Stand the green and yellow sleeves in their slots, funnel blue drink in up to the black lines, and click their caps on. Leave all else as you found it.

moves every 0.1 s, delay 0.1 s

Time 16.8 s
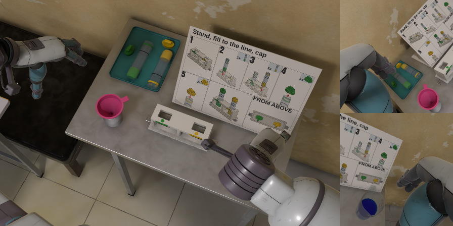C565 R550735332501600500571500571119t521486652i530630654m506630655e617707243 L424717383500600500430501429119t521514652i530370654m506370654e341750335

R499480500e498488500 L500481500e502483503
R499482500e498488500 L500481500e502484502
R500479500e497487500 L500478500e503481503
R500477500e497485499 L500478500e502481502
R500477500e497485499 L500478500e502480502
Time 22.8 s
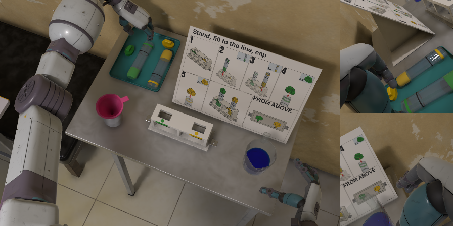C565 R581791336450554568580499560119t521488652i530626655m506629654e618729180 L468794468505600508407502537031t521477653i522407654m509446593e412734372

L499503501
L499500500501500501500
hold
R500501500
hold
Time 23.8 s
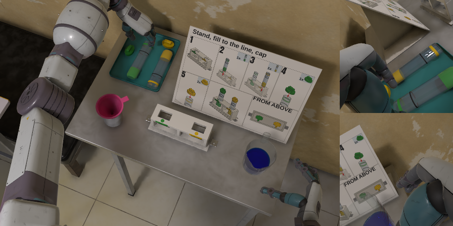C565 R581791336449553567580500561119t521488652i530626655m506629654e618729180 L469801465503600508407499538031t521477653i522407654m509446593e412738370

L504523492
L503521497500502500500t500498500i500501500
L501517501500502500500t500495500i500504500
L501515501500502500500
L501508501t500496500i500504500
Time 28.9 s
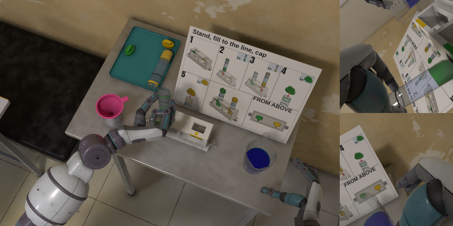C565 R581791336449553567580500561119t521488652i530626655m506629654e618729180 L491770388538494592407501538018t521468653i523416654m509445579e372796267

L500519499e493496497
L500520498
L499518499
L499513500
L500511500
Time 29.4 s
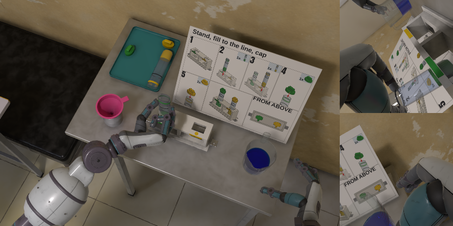C565 R581791336449553567580500561119t521488652i530626655m506629654e618729180 L490778388538494592407500538018t521468653i523416654m509445579e369794267

L500510500
L500509500
L500509500
L500509500
L501509500
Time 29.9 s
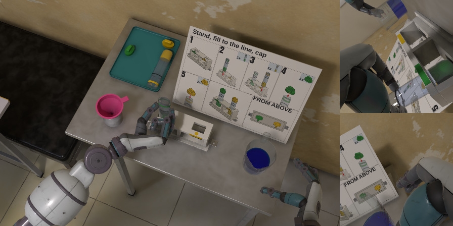C565 R581791336449553567580500561119t521488652i530626655m506629654e618729180 L490784388538494592407500538018t521468653i523416654m509445579e368794266

L501509501
L500508501
hold
L500501500
L500500500
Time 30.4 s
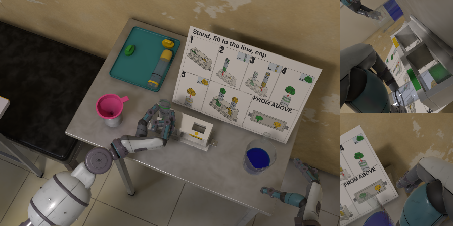C565 R581791336449553567580500561119t521488652i530626655m506629654e618729180 L491787388538494592408500538018t521468653i523416654m509445579e371796264

hold
Lt502487497i502513497
L500501500t500496499i500504499
Lt500501500i500499500
L500501500
L500501500
L500501500t500501500i500499500
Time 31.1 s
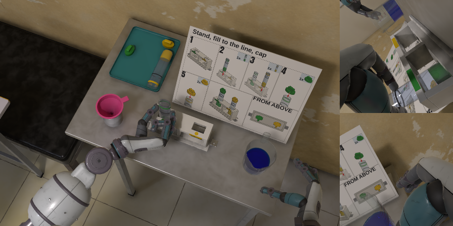C565 R581791336449553567580500561119t521488652i530626655m506629654e618729180 L491788388538494592408500538020t521470653i523414654m509445579e371796264

L499501498t500503500i500497500
L495499489t500508500i499492500m500501505e492496491
L491495481499501500500t500503500i499498500m500500507
L486490479496504500500t500504500i499497500m500500507
L484483484492507500500m500500507e469479504
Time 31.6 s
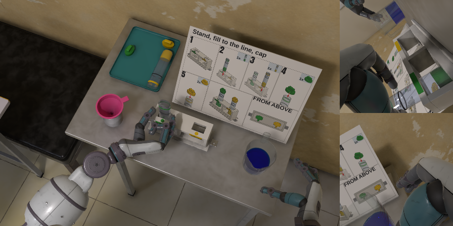C565 R581791336449553567580500561119t521488652i530626655m506629654e618729180 L489787384538495592408501538028t521475653i522408655m509445583e368794260

L485473499488509501500m500500506e473480521
L486466516485509502500m500500505e475478543
L489466532483508503500
L492471542483507504500m500500502
L495480549483505506500
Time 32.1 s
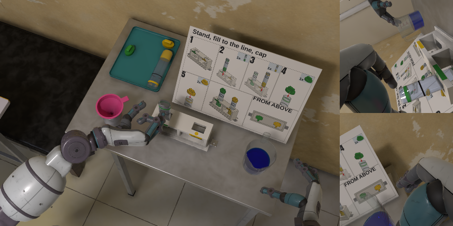C565 R581791336449553567580500561119t521488652i530626655m506629654e618729180 L481774386551517584414509550031t521477653i522407655m509445592e353782276

L497491552483503507500
L499501552483501508500
L501510550483500509500
L502516548484499510500
L503519544485498511500
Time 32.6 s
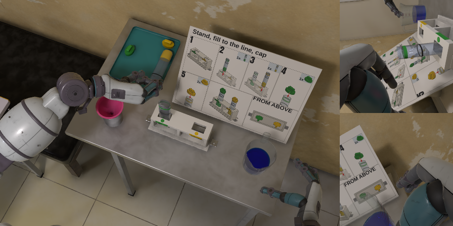C565 R581791336449553567580500560119t521488652i530626655m506629654e618729180 L480774415550552569415514550031t521477653i522407655m509445593e352761320

L503522540485497512500
L503523535486496512500
L503523530486496512500
L503521526487496512500
L503519522488496512500
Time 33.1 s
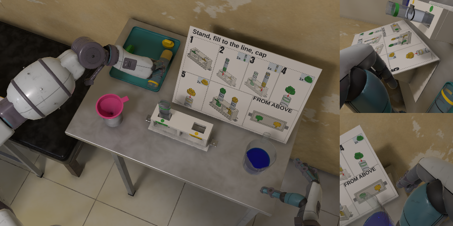C565 R581791336449553567580500560119t521488652i530626655m506629654e618729180 L480786433534576555410509543031t521477653i522407655m509445593e360749339

L503518517488496511500
L502513512491497509500
L501508508495498506500
L500503504498499503500
L501500500499499501500
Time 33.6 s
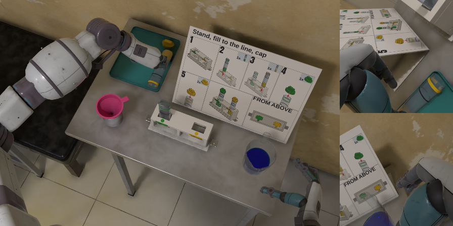C565 R581791336449553567580500561119t521488652i530626655m506629654e618729180 L480795441516590541407500537031t521477653i522407655m509445593e372746351

hold
hold
L500512497
L499522495
L500528496
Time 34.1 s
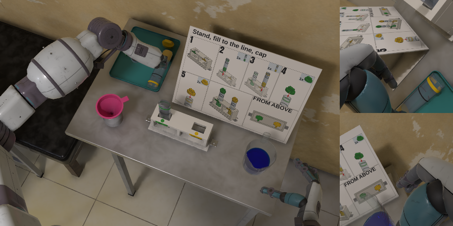C565 R581791336449553567580500561119t521488652i530626655m506629654e618729180 L481798440515590540407499536031t521477653i522407655m509445593e372748350

L502524500500500499500
L503521504
L503515507500501500500
L499508507501504500500
L495503505501507500500
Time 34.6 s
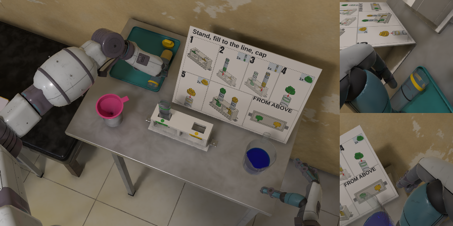C565 R581791336449553567580500561119t521488652i530626655m506629654e618729180 L482809441516590540407500537031t521477653i522407655m509445593e376752349

L491500504500510500500
L488499504500512500500
L490500504500510500500
L494501503500507500500
L498504501500504501500
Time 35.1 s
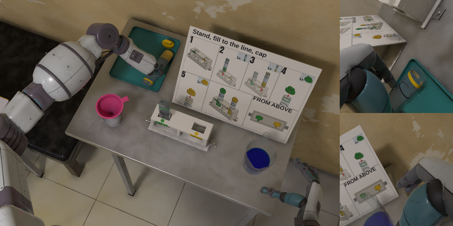C565 R581791336449553567580500561119t521488652i530626655m506629654e618729180 L477809443524590537415501552031t521477653i522407655m509445593e379752351

L501506500t500498500i500501500
L502506499t500495500i500505500
L502506499
Lt500496500i501505500
Lt500497500i501505500
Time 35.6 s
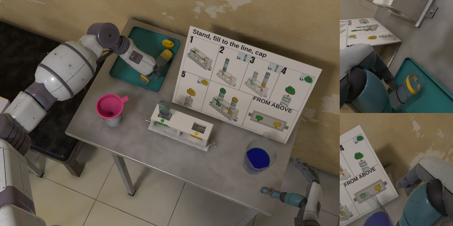C565 R581791336449553567580500561119t521488652i530626655m506629654e618729180 L477812443524590537417500555025t521473653i522410655m509445593e381753351

Lt500497500
Lt500496500i500504500
Lt500497499
Lt501490498i501510498m500500497
Lt502483496i503517495m500501496
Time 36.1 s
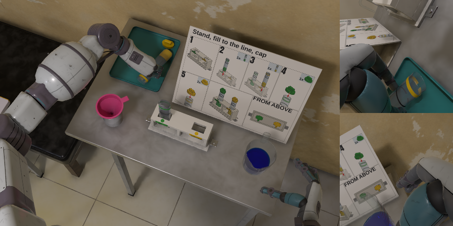C565 R581791336449553567580500561119t521488652i530626655m506629654e618729180 L478812443524590537417500555020t521470653i522414655m509445593e381753351

Lt502482496i503519495m500501496
L500499500t502481495i503519495m500500496
L500490500m500500496
L500478500499499499500m500500496
L500470499497497496500m500500496
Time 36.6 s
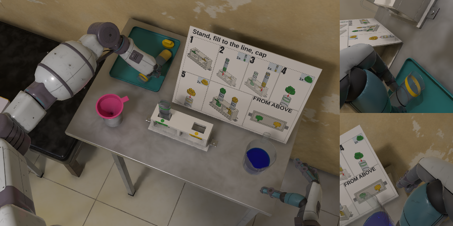C565 R581791336449553567580500561119t521488652i530626655m506629654e618729180 L478808443524590536416501555017t522469653i523416654m509446585e380752352

L500470498495495493500
L500472497493492489500m500500496e489497496
L500475497491490487500e488501492
L500477497490490487500e489505490
L501478497491490487500m500499498e490508489
